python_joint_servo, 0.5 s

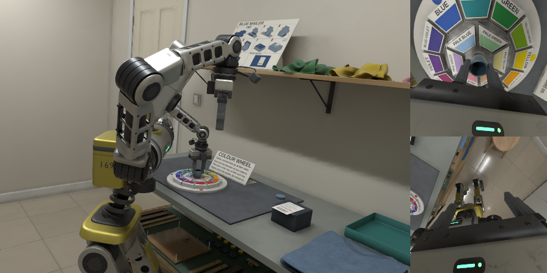R joints -8 144 54 96 -28 108 -132, 283 -189 450, 0 0 -100, 0 -100 0, 110. L joints 35 123 -66 119 -80 58 117, 206 525 68, -3 6 -100, 89 45 0, 36. Torso joints 385. Base. Camera 272 -1117 598, -3 98 -20, 99 5 9
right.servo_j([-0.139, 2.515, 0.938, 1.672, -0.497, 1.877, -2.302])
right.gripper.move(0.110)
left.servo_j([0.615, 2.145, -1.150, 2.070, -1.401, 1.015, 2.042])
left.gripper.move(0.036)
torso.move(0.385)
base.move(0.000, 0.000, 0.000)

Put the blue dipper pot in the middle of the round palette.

right.servo_j([-0.141, 2.518, 0.938, 1.670, -0.496, 1.877, -2.302])
left.servo_j([0.601, 2.124, -1.173, 2.064, -1.428, 0.982, 2.058])
left.gripper.move(0.026)
